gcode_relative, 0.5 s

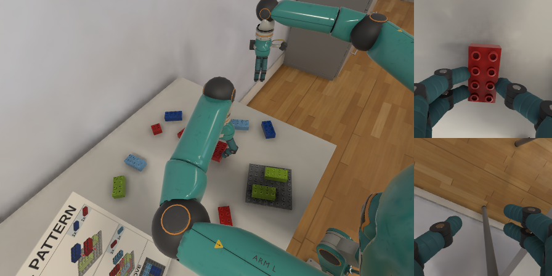R 655 -345 64, -3 3 -100, -54 84 4, 46, tips 0 -32 146, 12 31 147, -12 31 147. L 555 38 50, 2 1 -100, -97 -24 -3, 26, tips 0 21 145, 12 -21 146, -12 -21 146. Base. Camera 292 353 640, 43 -44 -79, -76 -65 -5

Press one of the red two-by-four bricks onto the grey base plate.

T1 G91 G1 X0.0 Y0.0 Z0.0 A0.0 B0.0 C0.0 S45.7
T2 G91 G1 X-99.9 Y-9.6 Z16.5 A0.1 B0.1 C10.6 S10.5
